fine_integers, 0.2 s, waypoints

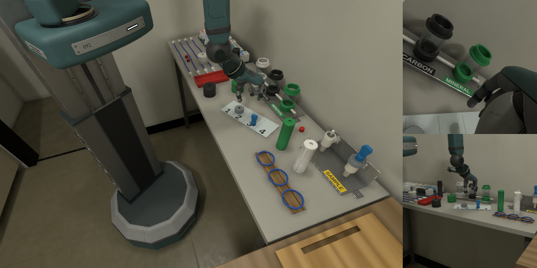R 400 352 96, -1 4 -100, 75 66 1, 36, tips 15 12 124, 15 81 125, 7 44 74. Base. Camera 680 -213 576, -47 49 -73, 77 64 -7
39993,35155,9572,-12856,-28357,-414,3596,1504,1175,12422,1508,8143,12522,658,4399,7381,0,0,0

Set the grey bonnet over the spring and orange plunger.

37327,35428,8162,-11756,-29079,-42,3626,1510,1157,12421,1513,8187,12508,659,4400,7361,-7,0,-3
